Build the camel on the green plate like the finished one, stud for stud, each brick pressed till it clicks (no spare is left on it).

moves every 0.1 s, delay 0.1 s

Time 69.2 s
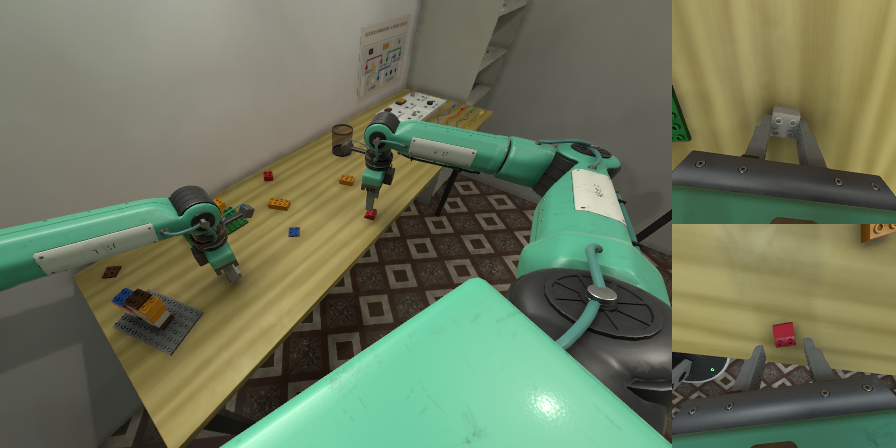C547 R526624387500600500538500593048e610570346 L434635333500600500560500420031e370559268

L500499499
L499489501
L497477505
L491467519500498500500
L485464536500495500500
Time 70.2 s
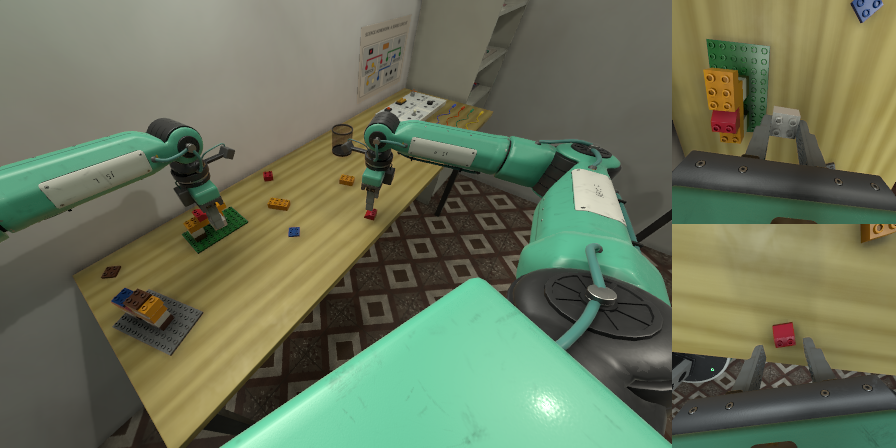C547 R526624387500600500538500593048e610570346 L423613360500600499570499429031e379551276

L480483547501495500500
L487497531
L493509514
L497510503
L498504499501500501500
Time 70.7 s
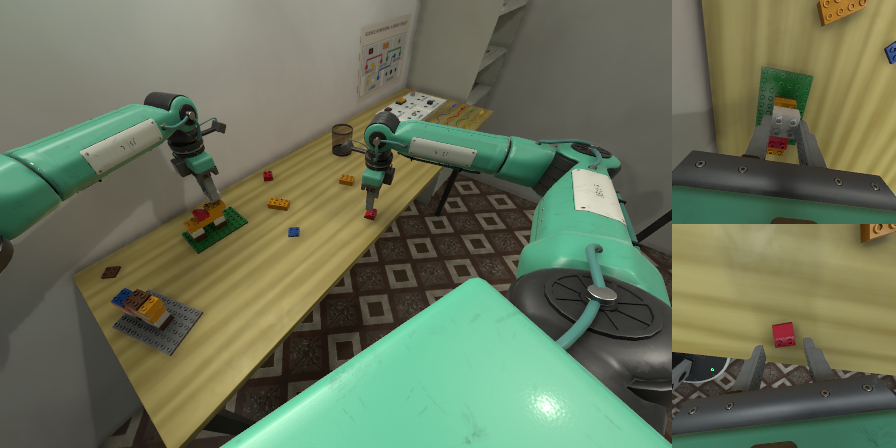C547 R526624386500600500538500593048e610570346 L415610377501600499574499433031e393551286

L500500499
hold
R500500499
R500506499 L500502498
R500514499500501500500 L500505498
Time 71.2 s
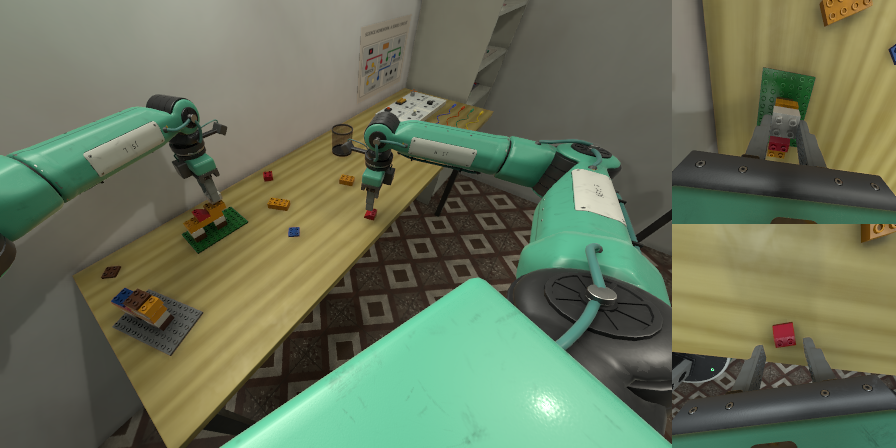C547 R526625387500600500538500593048e610570346 L415611377500600500574500433031e393552286

R500520499 L500506498
R500522499 L499505498
R500518499 L500502498
R500512498 L501501497
R499506499 L501501498
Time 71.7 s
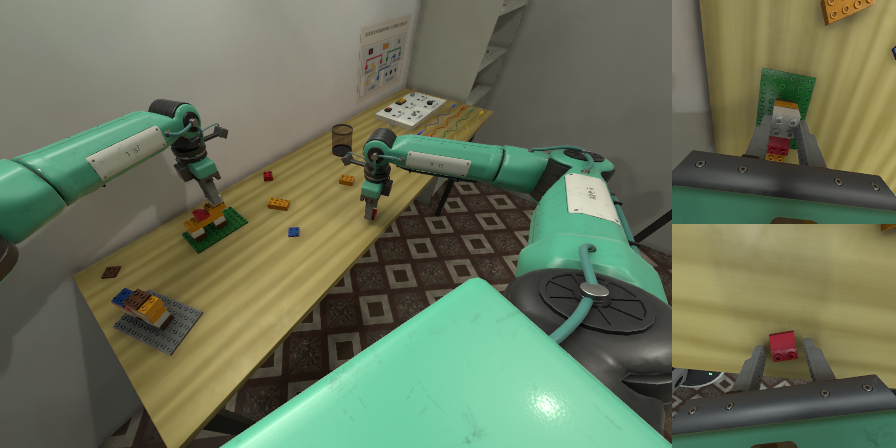C547 R527635387500600500539500592048e609573346 L415613377500600500574500433031e393553286

R500501499500500500460 L500501500
R500499499500500500460 L499506500
R500499499500500500462 L499512499
L499516498
L499518498
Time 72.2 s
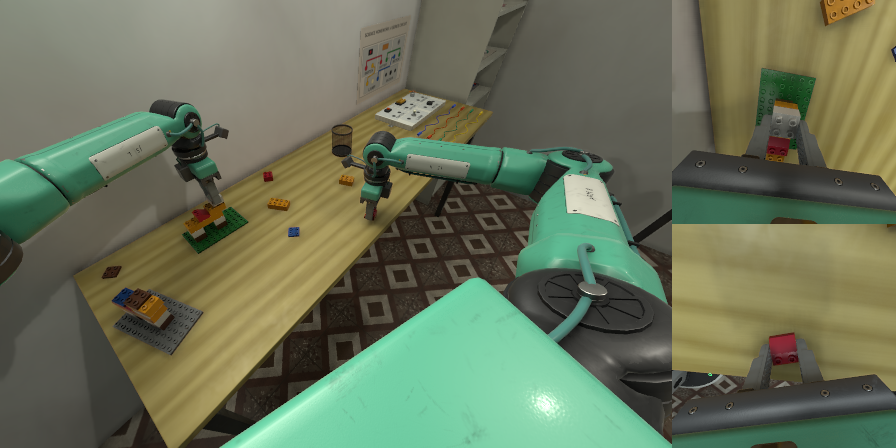C547 R526636387500600500539500592031e609574346 L415613378500600500574500433031e393553287

L500513498
L500506498
L500504498
hold
hold
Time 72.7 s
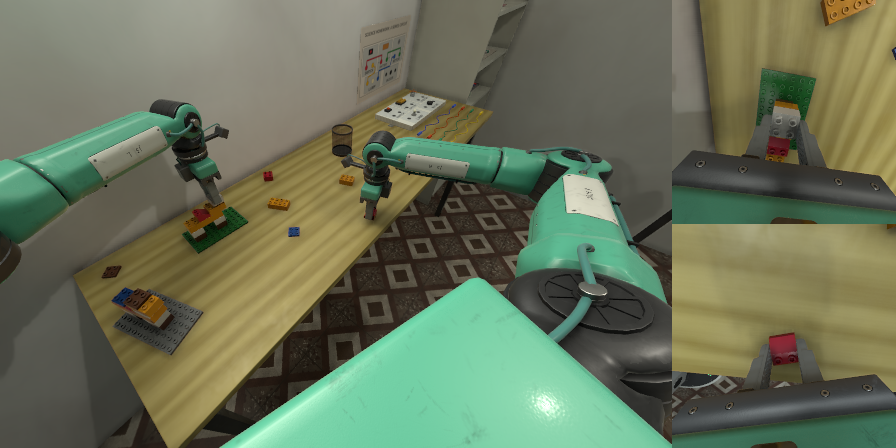C547 R527636387500600499539500592031e609573346 L415613378500600500574500433031e393553287

L499502497
L499501496500500500500
hold
hold
L499501497
L499502497
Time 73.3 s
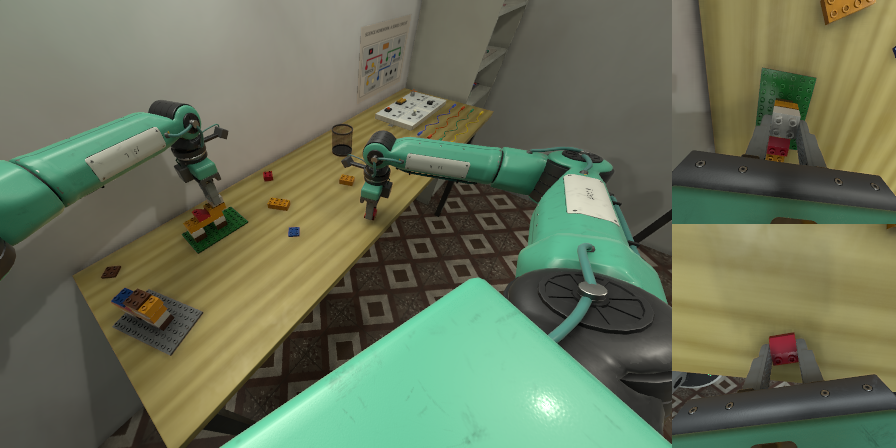C547 R527636387500600499539500592031e609573346 L415613377500600501574501433031e392553286

L499507498
L499511498
L499514498
L499514498
L499508498
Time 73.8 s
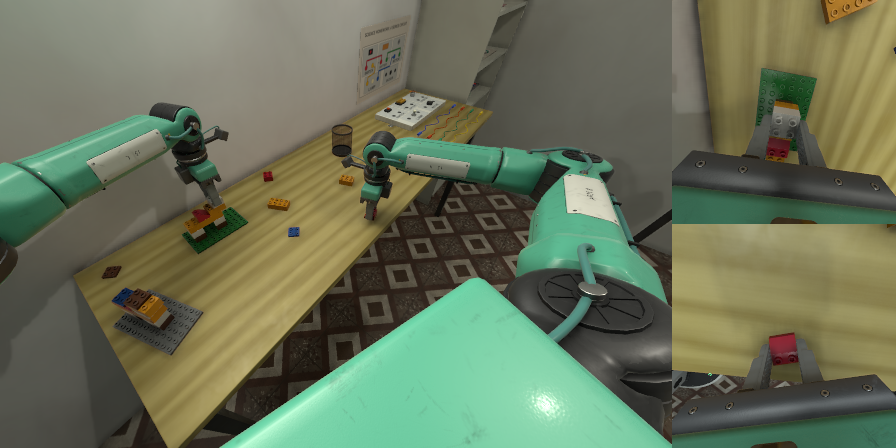C547 R527636387500600500539500592031e609573346 L415614377500600501574501433031e392554286

L499502498
L499500498
hold
hold
L499500498500500500517
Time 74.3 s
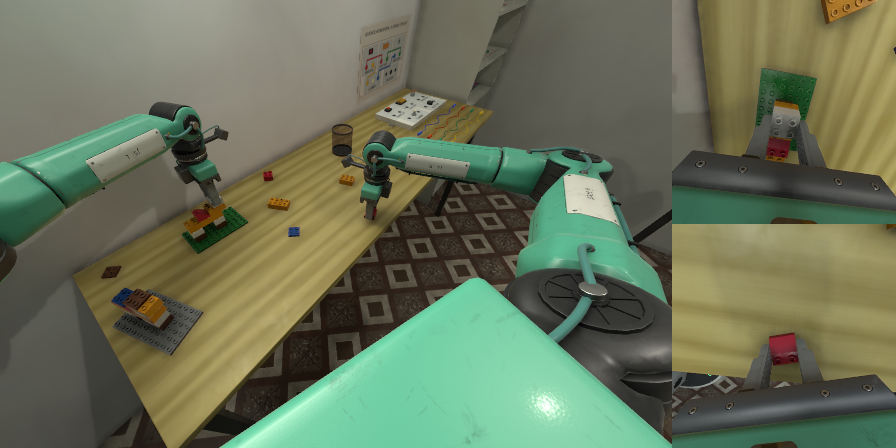C547 R527636387500600499539500592031e609573346 L415614377500600501574501433031e392553286

hold
hold
hold
R498492499
R495481498
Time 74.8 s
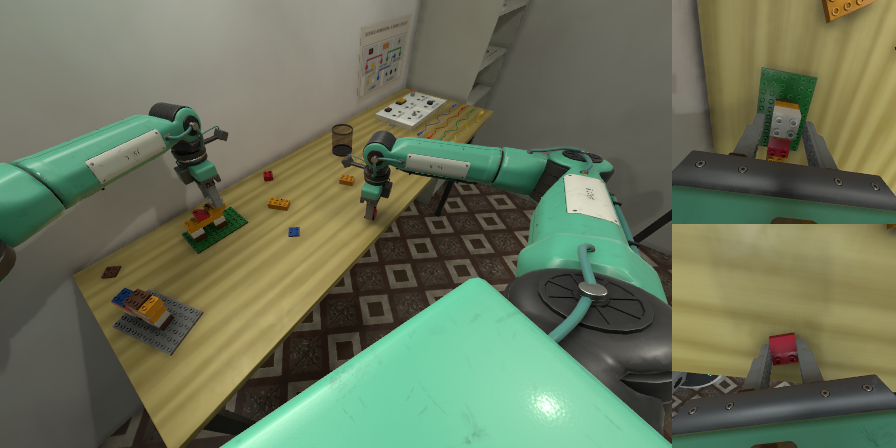C547 R527636386500600499539500592031e610573346 L415614377500600501574500433048e392553286

R483473496501497500500 L500492498
R464472491501493500500 L500481496
R448476489500489500500 L499471485500504500500
R441482487500487500500e451503527 L497466468500509500500
R439485487500485500500 L495468452500514500500e462478469
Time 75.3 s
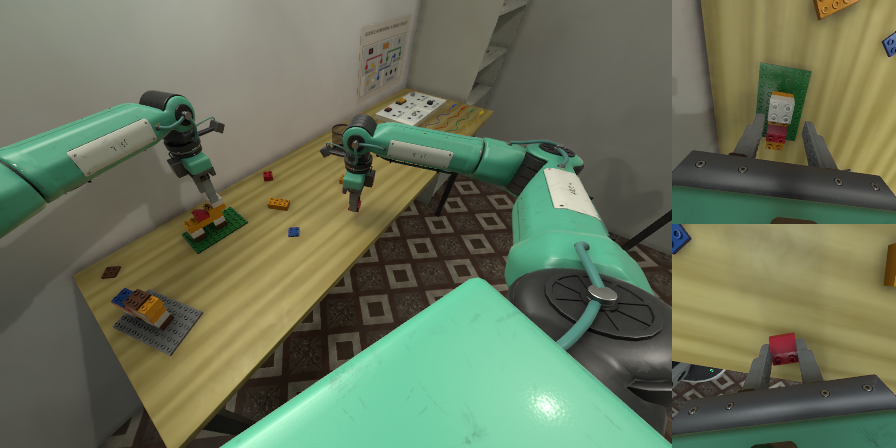C547 R510624383500600500528500596031e600573352 L415606373500600501571501430048e389550284

R438486486501483500500 L495475441499518500500e459481463
R438487487501481500500 L496481437499521499500
R439488487500480500500 L496484437499523499500
R439487487500480500500 L496484437499524499500
R439487487500480501500 L496484436499523499500
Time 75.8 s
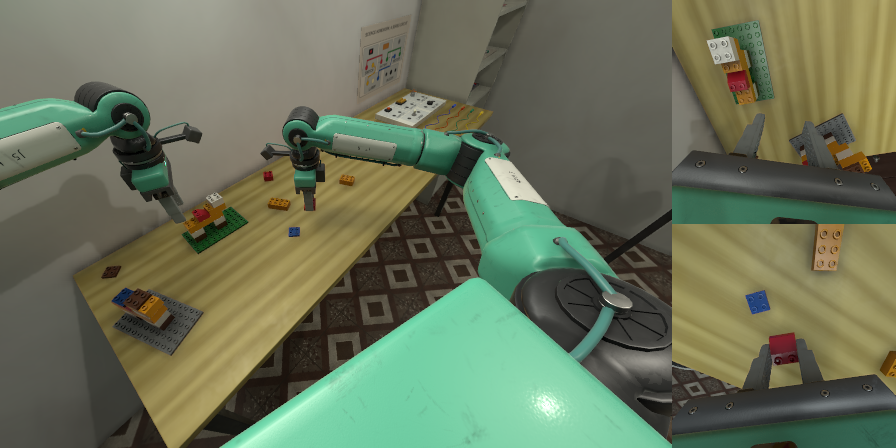C547 R479618377501600499496501600031e572574363 L413595344500600501543501410048e369541264

R439487487501479501500 L496484436499521500500
R439487487501479500500 L496485439499519500500
R438487487501479500500 L497487448499515500500
R438487487500480501500 L498491460499510499500e488496472
R439487488500481501500 L499494475499505499500e493496482
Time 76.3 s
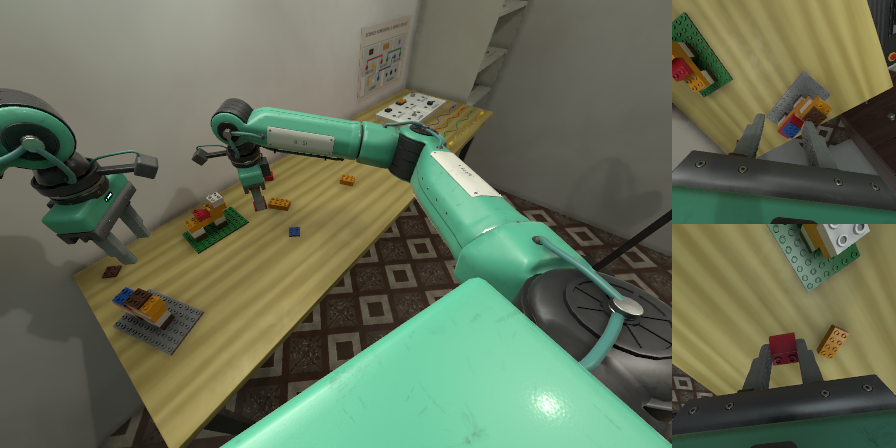C547 R447611371501600500459500591031e541570365 L412588315500600501512501401048e356539243

R440487488501482501500 Le498499494
R439488488501483501500 L501499497
R439492488501484500500
R444501489500486500500 L501499499
R454516491501489501500
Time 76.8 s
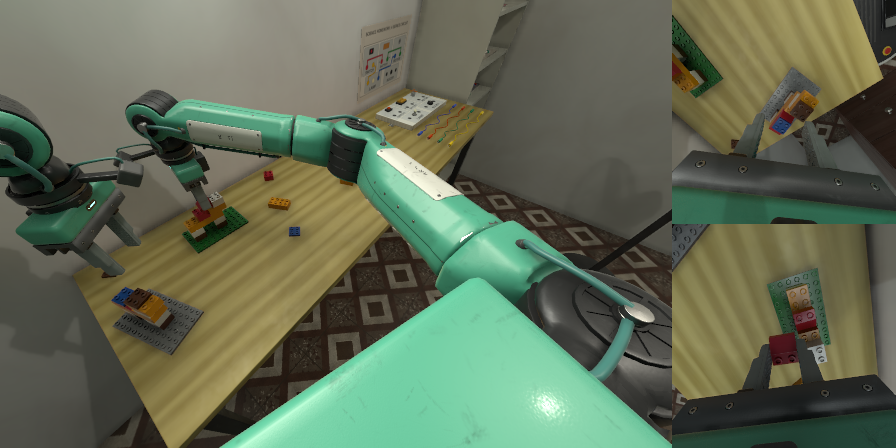C547 R415606364501600500433501574031e509564356 L412586311500600500509500400048e354537237

R470525494501493501500
R487524497500497501500
R498516500
R502507501
hold
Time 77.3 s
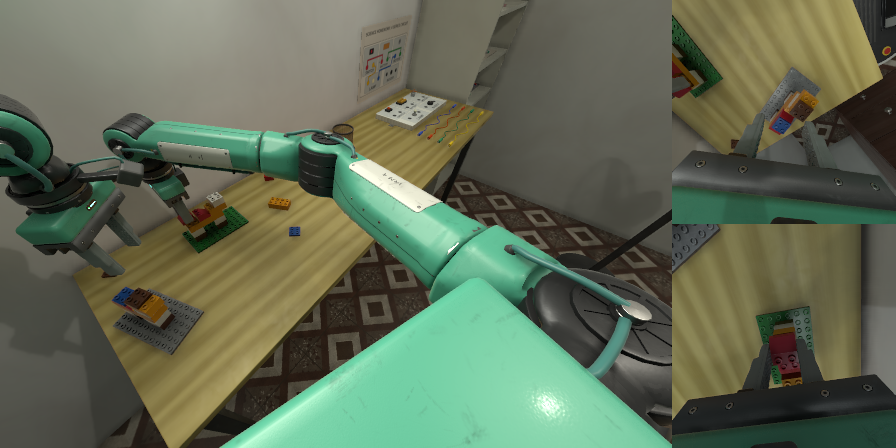C547 R404616362500600500427500568031e495566348 L412586311500600500509500400048e354537238

hold
hold
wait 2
R503500500 L502499501
hold
hold
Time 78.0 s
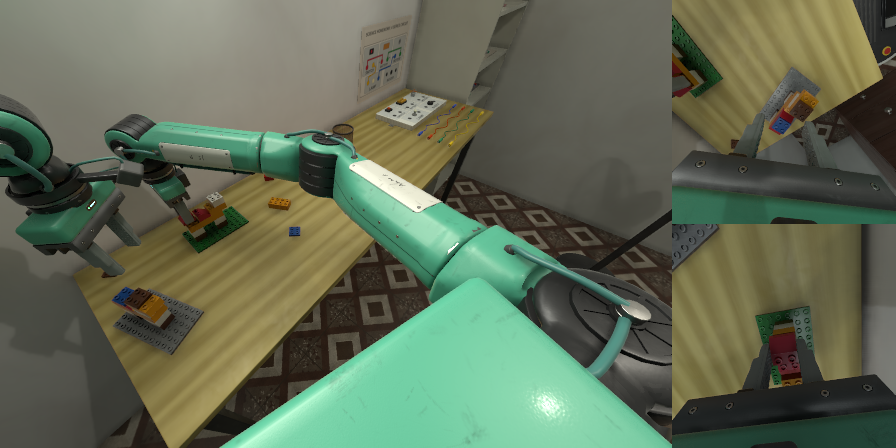C547 R404616362500600500427500568031e496567349 L412586311500600500509500400048e355537238

hold
R502502502 L502499499
R502506503
R502507502
R502505500
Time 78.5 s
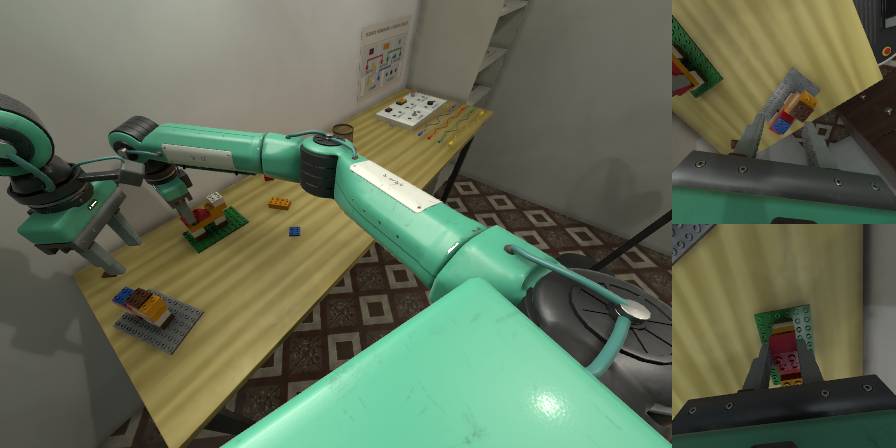C547 R404618363500600500427500568031e496567349 L412586311500600500509500400048e355537238

R502501500
R503500501
R502500501
R500500500
R500505500
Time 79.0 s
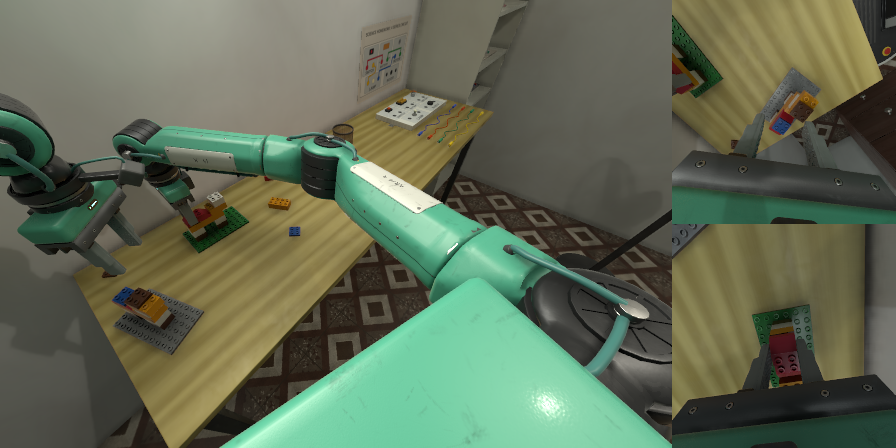C547 R405619364500600500427500568031e496568349 L412586311500600500509500400048e355537238

R501511499
R502515499
R502515499
R502508499
R502501499
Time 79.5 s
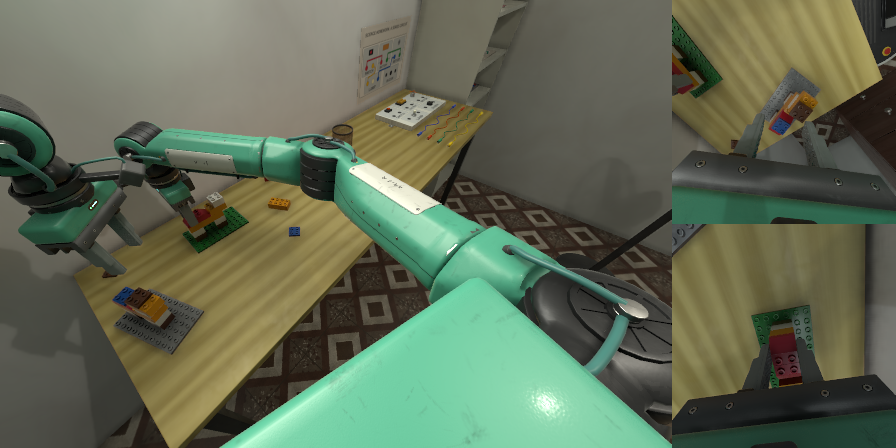C547 R404620364500600500427500568031e495569349 L412586311500600501509501400048e354537239

R502500499
hold
hold
hold
R502500499500500500517
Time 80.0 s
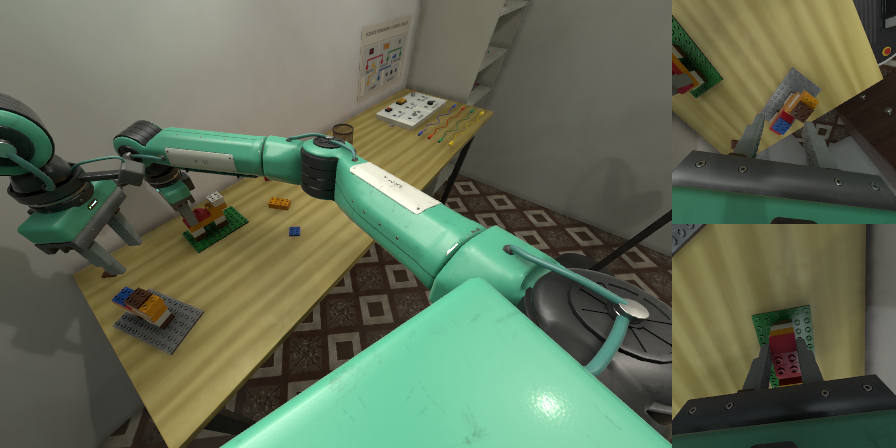C547 R404620364500600500427500568031e496568349 L412586311500600500509500400048e355537238

hold
hold
hold
R501496500
R502485500
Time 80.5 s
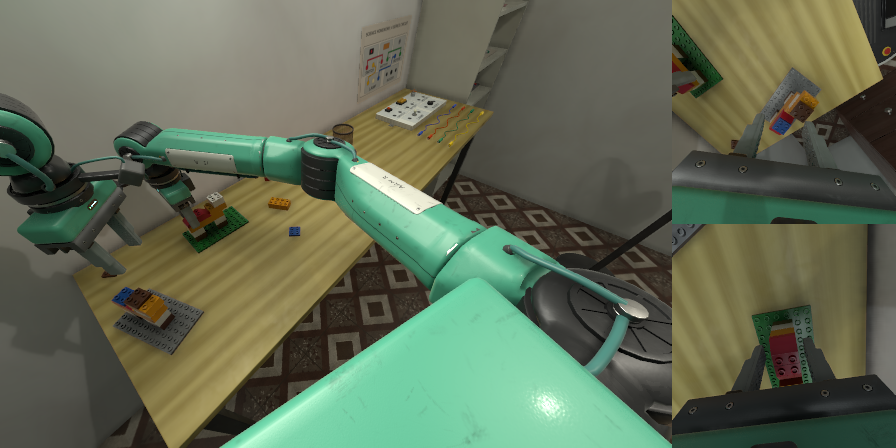C547 R405620363500600500427500568048e496569349 L412586311500600500509500400048e355537238

R506472502500501500500
R520463510500505500500
R535463519500509500500 L503500501
R549475528500512500500 L510504508
R556492532500514500500 L519510517
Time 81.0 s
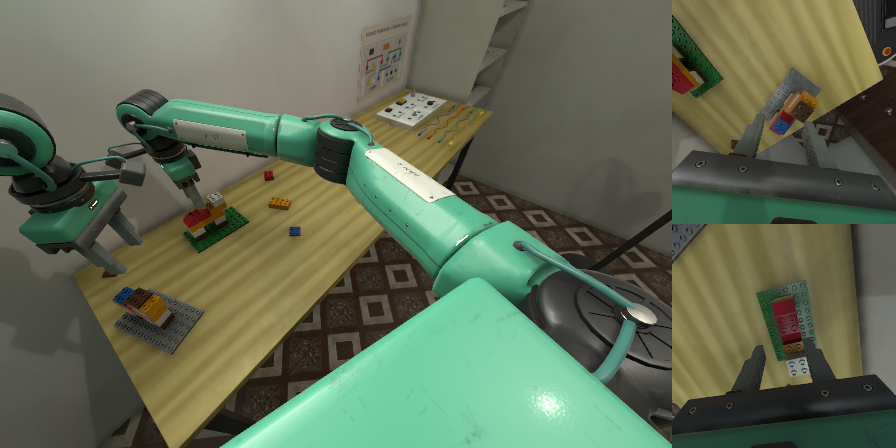C547 R414606369500600500433500574048e503562354 L412587311501600501510500400048e355537238

R559505534499516500500 L529517528
R559510533499518500500 L536522535
R558512532500519500500 L540525539
R558512532500519500500e549513509 L542525540
R558511532500519500500 L542525540
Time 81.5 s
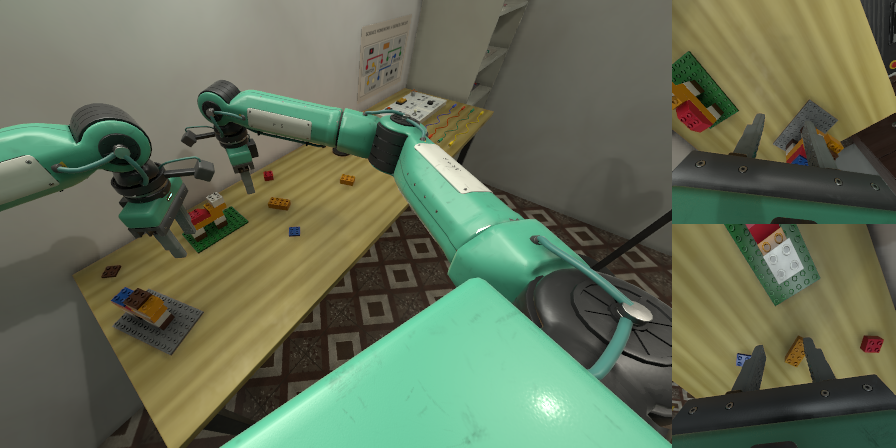C547 R443609386500600500459500591048e530565363 L428597328500600500509500400048e364541257

R558512532500520500500 L542525540
R557512532500520500500 L541525540e542512542
R556512532500520500500 L541525540
R557511532500519499500 L541524540
R557512532500518499500 L540525540
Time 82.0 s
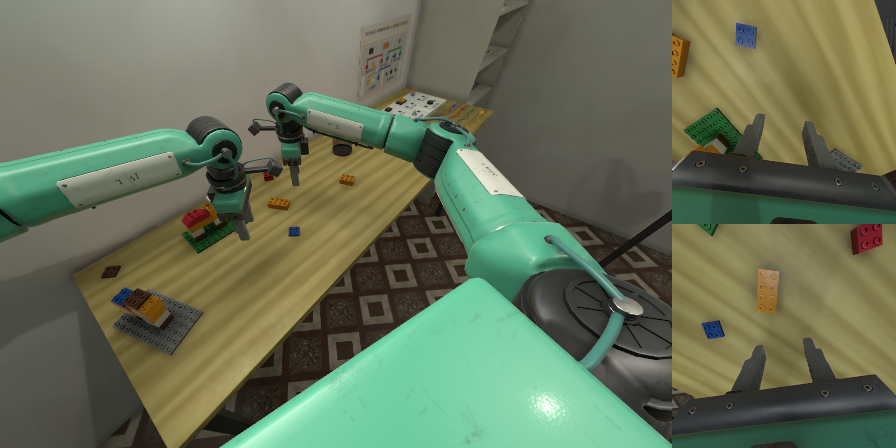C547 R473616404499600500494500600048e555569365 L449611349500600499510499400048e384547279

R556512532500517500500 L539524539
R556511532500516500500 L537522536
R556511531500514500500 L529517529
R552510530501512500500 L520512520
R541507523501509500500 L509505510
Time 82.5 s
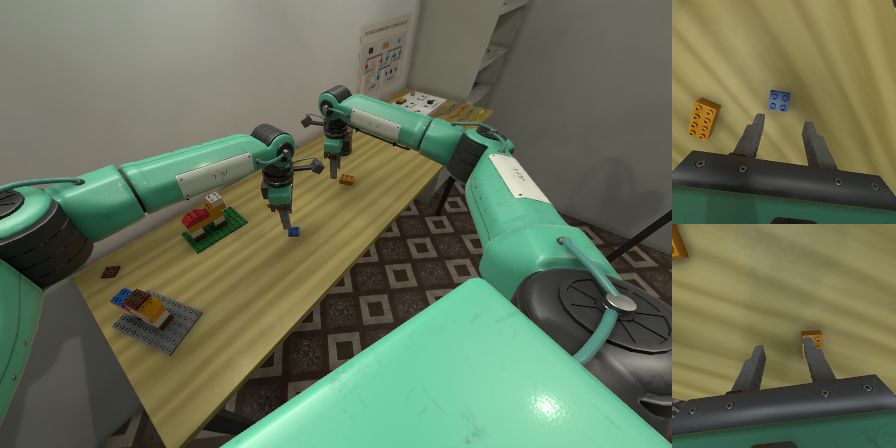C547 R502622421500600499522501598048e573571362 L467622367500600499510499400048e408556294

R528505515500505499500
R514502507500502499500 L499499499501500500500
hold
R500498499501500500500
R500498499
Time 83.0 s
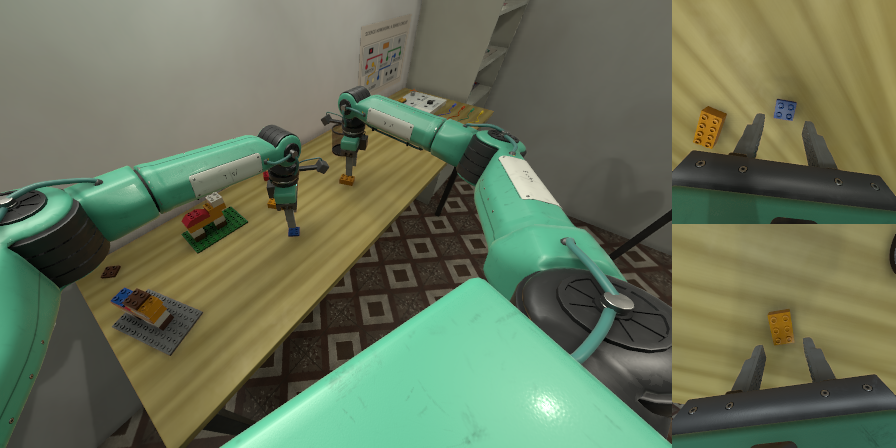C547 R513625427500600499529500596048e578572361 L469623369500600500509500400048e412557295

hold
hold
R498499498 L498498498
L497498498
R498498498
R499498498
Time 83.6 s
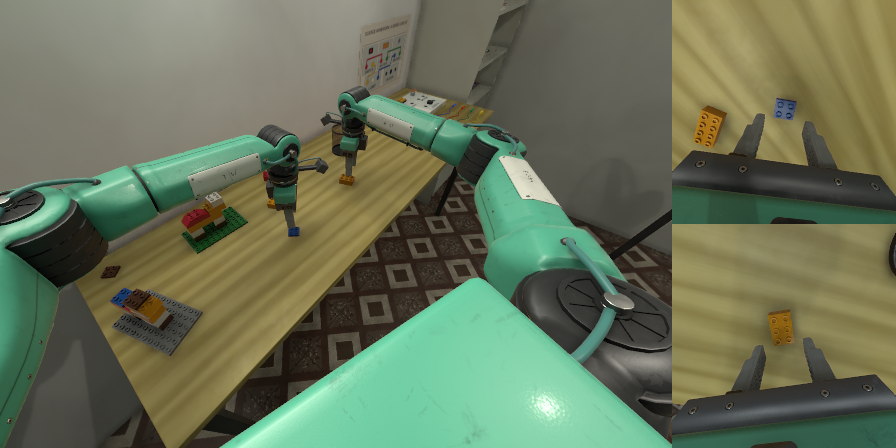C547 R512625427500600500529500596048e578572361 L468623369500600500509500400048e412557295

L500499498
hold
L500503498
L500511498
L500519498
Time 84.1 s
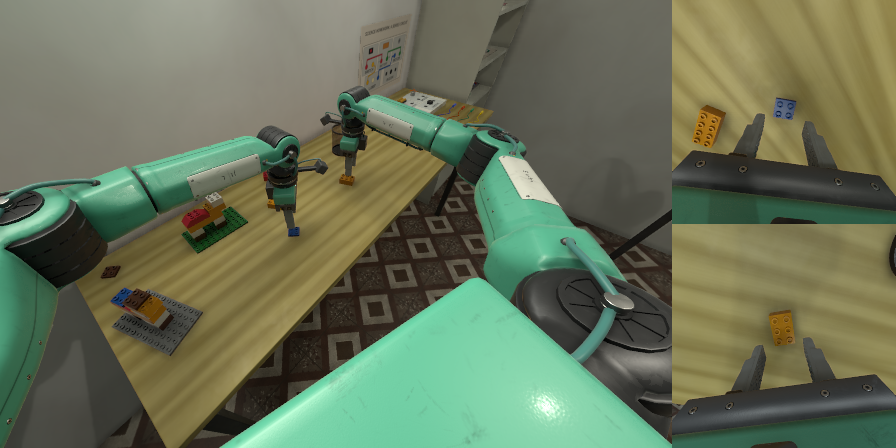C547 R512624427500600500529500596048e578572361 L468624369500600500509500400048e411557295

L500525498
L500525499
L500519499
L500511499
hold
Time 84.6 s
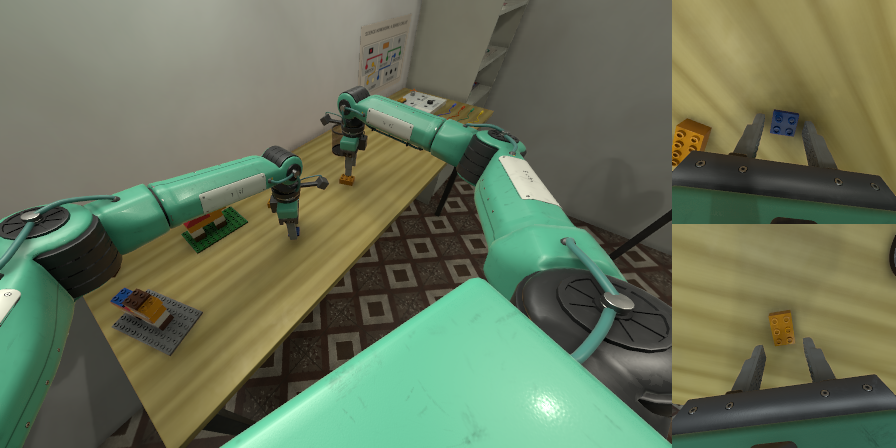C547 R512625427500600500529500596048e578572361 L468635369500600500509500400048e413564295

L499500498500500500460
L499499498500500500460
L500499499500500500467
L500499499
L499495499
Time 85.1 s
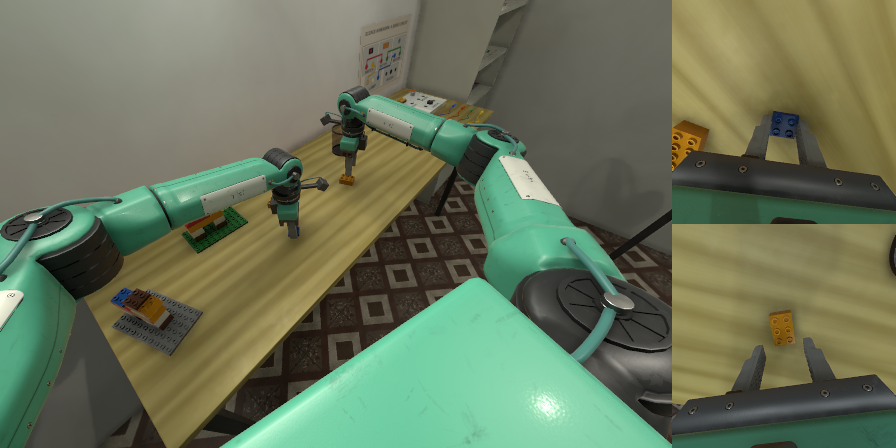C547 R512624427500600500529500596048e578572361 L468636369500600500509500400031e413565295

L498485498
L492473498500498500500
L479463498500493500500
L464461498500488500500
L453467497500484500500
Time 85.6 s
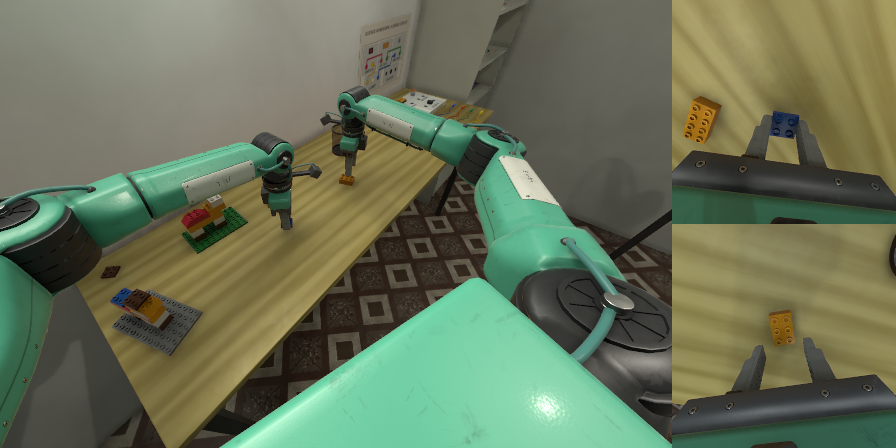C547 R512625427500600500529500596048e578572361 L463625368500600500516500401031e409559294

L447474496500482500500
L444478496500480500500
L443480496500479500500
L443480497500478501500
L443480497500479501500
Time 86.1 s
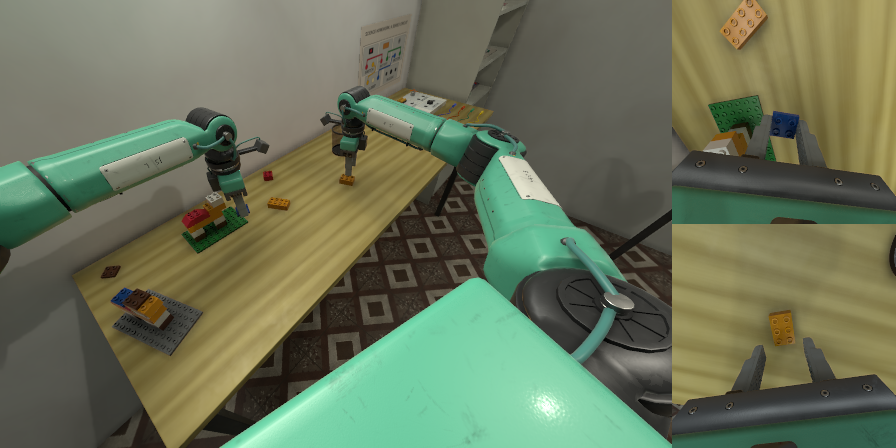C547 R512624427500600500529500596048e578572361 L435612367500600500548500413031e392551285

L443480497500481500500
L445486496500483500500
L452498496500487500500
L464510497500491500500
L480516498
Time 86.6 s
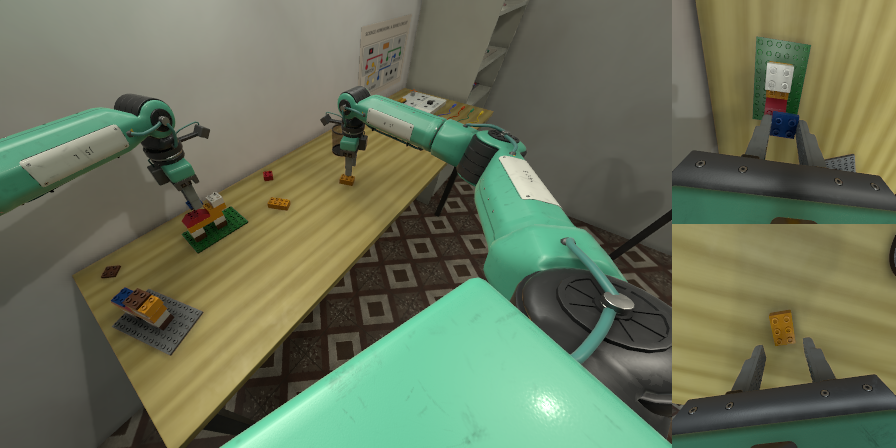C547 R512624427500600500529500596048e579572361 L408607365500600500572500431031e380548277

L494514499
L500507499500500501500
hold
hold
R499506498500501500500 L501502498
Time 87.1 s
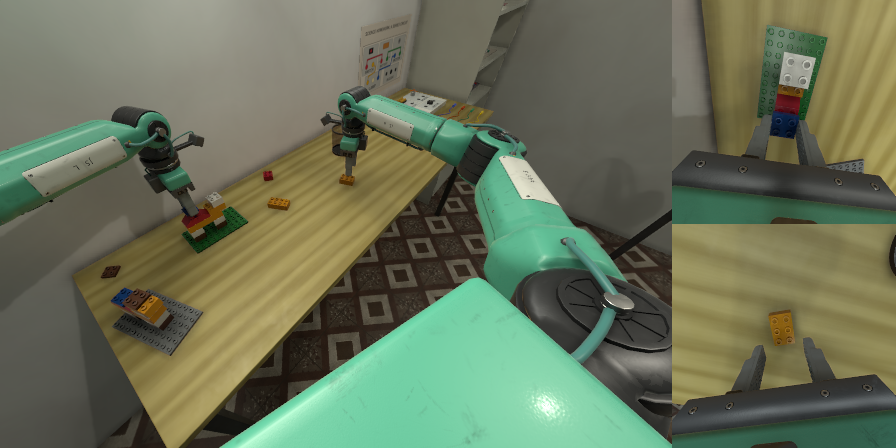C547 R512625427500600500529500596048e578572361 L405612365500600500574500433031e379551276

R500515499 L502506499
R500521499500501500500 L501507499
R500521499 L500505499
R499517498 L500501498
R500511498 L501499498
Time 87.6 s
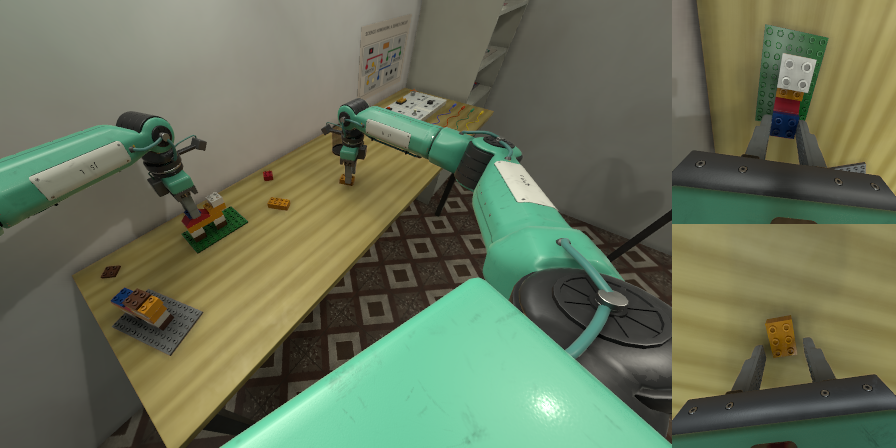C547 R513634427500600500530500595048e578575361 L405614365500600500574500433031e379552276

L501499499
R500501499500500500460 L500500500
R500499499500500500460 L499505500
R499499499500500500460 L499511498
R499499499500500500490 L499514498
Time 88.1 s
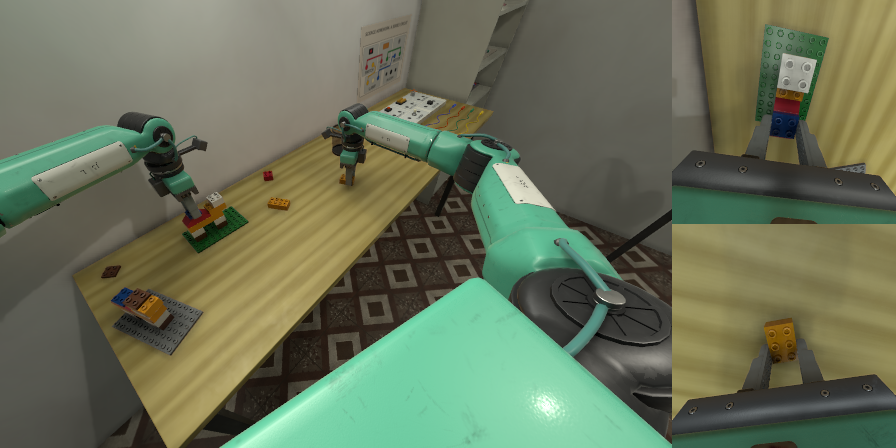C547 R512636427500600500530500595031e578576361 L405615366500600500574500433031e379553276

R499499499500500500490 L499513498
R499499499500500500490 L499507498
L499501498
L499499498
hold
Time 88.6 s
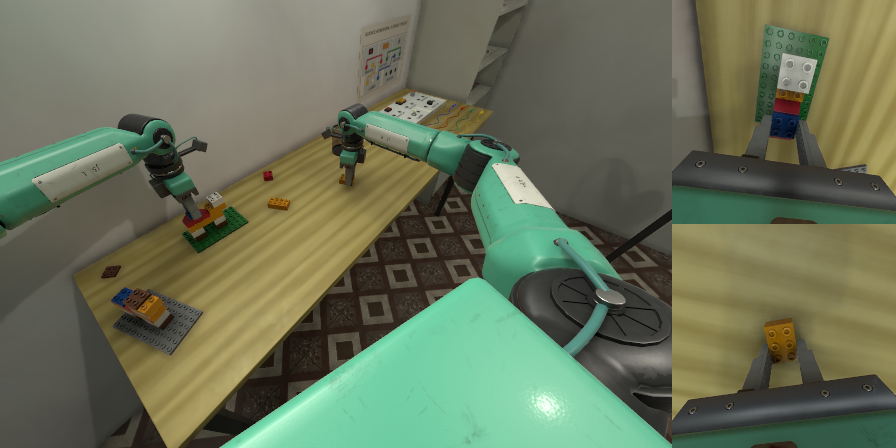C547 R512636427500600500530500595031e578576361 L405615366500600500574500433031e379553276

hold
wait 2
R497486497500501500500 L500499498500500500517
R492474495500503500500
R476468487501511500500
R460471477500519500500 L499497498
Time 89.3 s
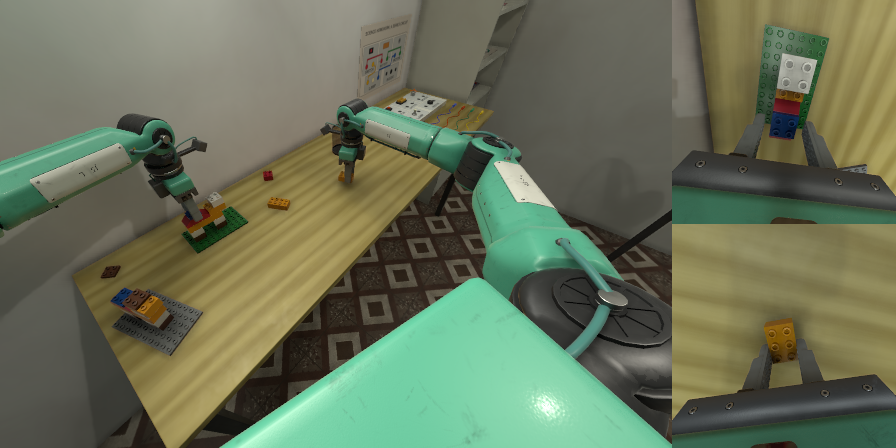C547 R511631426500600500532500595031e578574361 L405615365500600500574500432048e379553276

R448476472500526500500 L496489496
R446481471500530500500 L489481492500502501500
R447484471500533500500 L473486482499508503500
R449485472500535500500 L456497471498516505500e476492475
R451485473500535500500 L446506465498522507500
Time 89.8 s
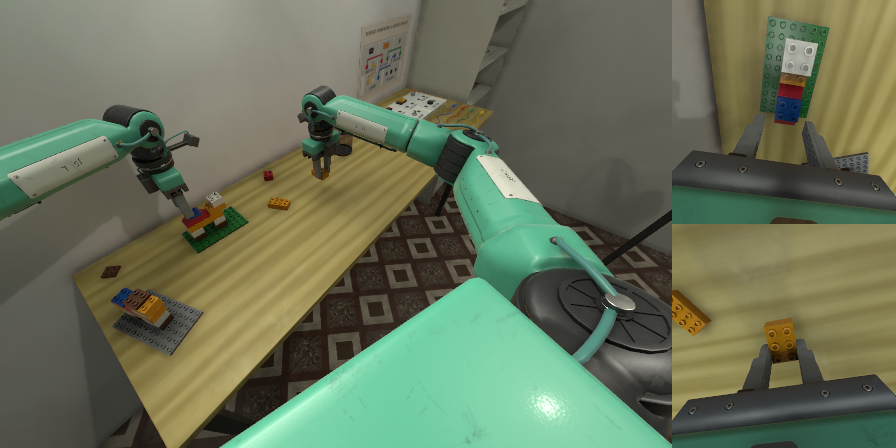C547 R487620413500600500571500571031e565573364 L400610362498600500571501429048e375550272

R453485474500534500500 L444509464497525508500
R454486475500534500500 L445512464495527509500
R454487476500535500500 L445512464495527509500
R454487475500535500500 L447511465495524508500
R454486475500535501500 L451511468495519506500
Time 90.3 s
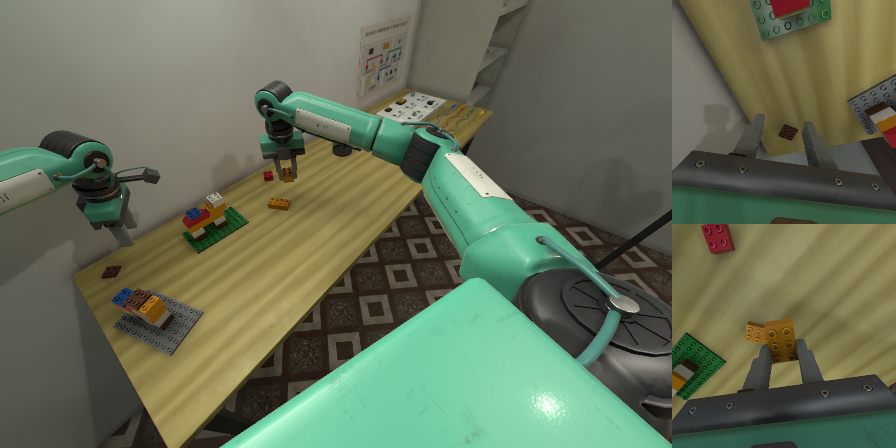C547 R462613400500600500599500516031e546572365 L372616344483598498533504406048e361549255

R453485474500534501500 L466514477497511504500
R450485473500534501500 L481516487498505502500
R448484472500533500500 L493511495
R447485472500532500500
R449488473501527500500
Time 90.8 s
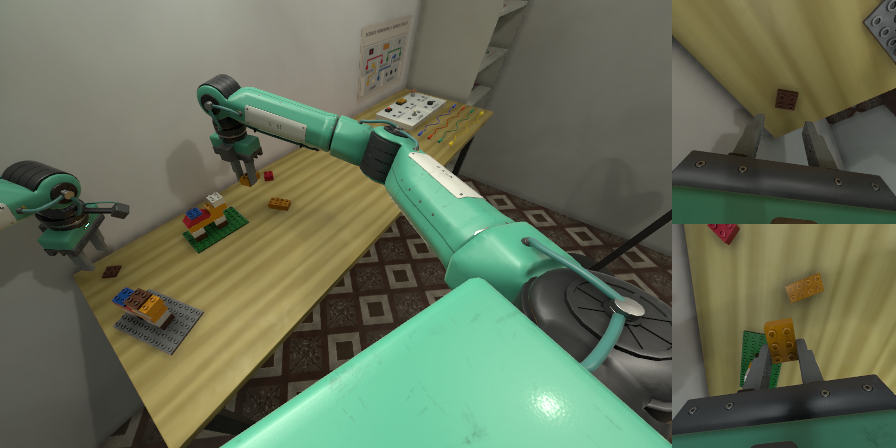C547 R436606387500600499590500457031e524569361 L357623334476597496514500401048e356551245

R455494475501520501500
R471505484501511501500
R488512493500505501500
R499510499
hold
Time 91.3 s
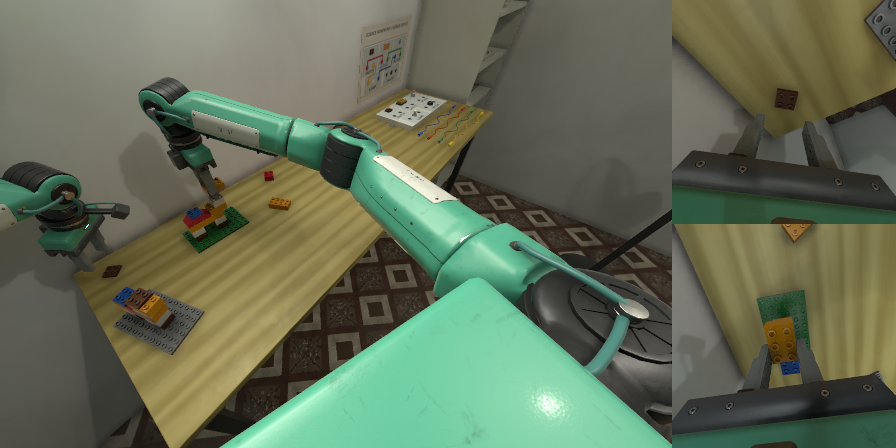C547 R418606377500600500573500431031e506568355 L357623334476597496514500401048e356551246

R502500499
hold
L501499499
R501499500
L502499500
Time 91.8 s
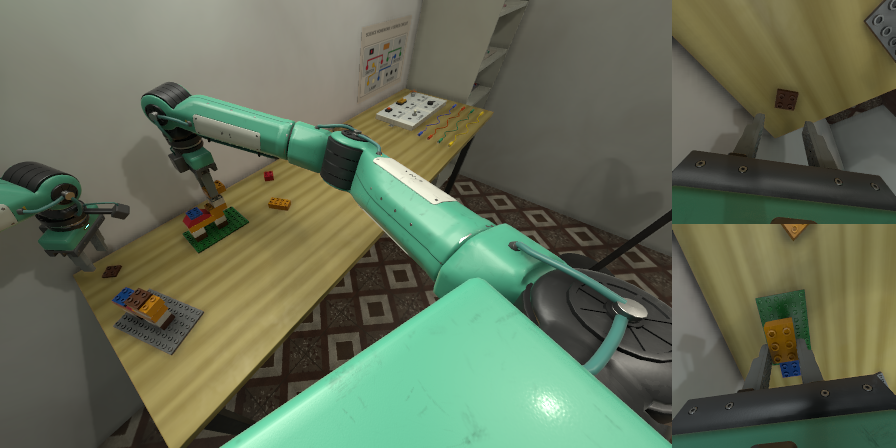C547 R417607377500600500573500431031e506568355 L357623334476597496514500401048e356551246

L503499500
hold
hold
hold
R501503499 L500507499
R501506499 L500517499
